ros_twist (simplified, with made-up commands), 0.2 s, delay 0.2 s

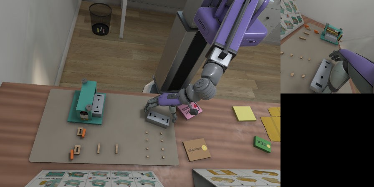R 424 -452 56, 19 -12 -97, -52 -85 0, 93, tips 15 -18 118, 21 111 114, 3 113 119, -12 114 114, -28 109 93. Base. Camera 762 -753 766, -53 28 -81, 23 96 18

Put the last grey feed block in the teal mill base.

twist: {linear: {x: -0.004, y: 0.000, z: -0.040}, angular: {x: 0.00, y: 0.00, z: 0.02}}
gripper: {position: 0.093}
thumb: {thumb_x: 0.000, thumb_y: 0.000, thumb_z: 0.000}
index: {index_x: 0.000, index_y: 0.000, index_z: 0.000}
middle: {middle_x: 0.000, middle_y: 0.000, middle_z: 0.000}
ring: {ring_x: 0.000, ring_y: 0.000, ring_z: 0.000}
little: {little_x: 0.000, little_y: 0.000, little_z: 0.000}
cmd_vel: {linear: {x: 0.000, y: 0.000}, angular: {z: 0.00}}
